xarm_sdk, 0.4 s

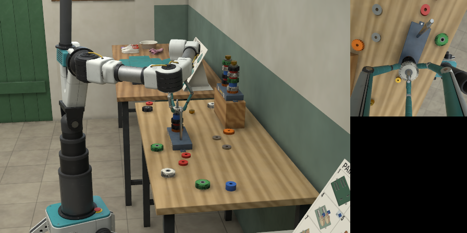R 464 -203 142, 0 0 -100, -88 47 0, 50, tips 0 -32 199, 28 16 199, -27 16 199. Base. Camera -484 -2219 917, 40 85 -34, 91 -42 0
arm.set_servo_cartesian([464.5, -202.9, 141.7, 179.9, -0.1, -118.0])
arm.set_gripper_position(245)
arm.move_thumb(0.0, -31.6, 198.7)
arm.move_index(27.5, 16.4, 199.0)
arm.move_middle(-27.0, 15.9, 199.1)
base.move(0.0, 0.0, 0.0)

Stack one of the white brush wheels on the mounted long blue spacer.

arm.set_servo_cartesian([464.4, -203.7, 130.4, 180.0, 0.0, -118.0])
arm.set_gripper_position(172)
arm.move_thumb(0.0, -14.8, 194.9)
arm.move_index(2.8, 2.8, 191.1)
arm.move_middle(-2.0, 2.0, 191.1)
base.move(0.0, 0.1, 0.0)
